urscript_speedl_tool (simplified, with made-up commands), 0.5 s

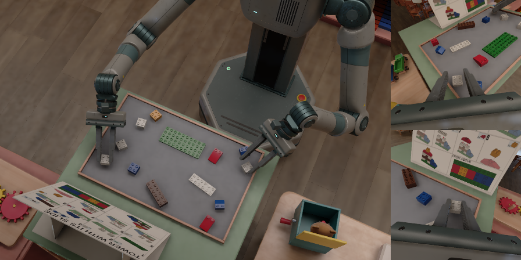R -295 1546 610, -6 60 -79, -100 0 7, 30. L 199 1524 583, -62 68 -39, -52 0 85, 45. Base. Camera 2365, 1 91 42, 100 -1 0

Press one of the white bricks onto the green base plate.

right: speedl(in_tool([0.003, -0.135, -0.057, 0.48, 0.00, -0.36]), a=5)
right: rq_move(215)
left: speedl(in_tool([0.000, 0.000, 0.000, 0.00, 0.00, 0.00]), a=5)
left: rq_move(164)
set_base([0.000, 0.000, 0.000])
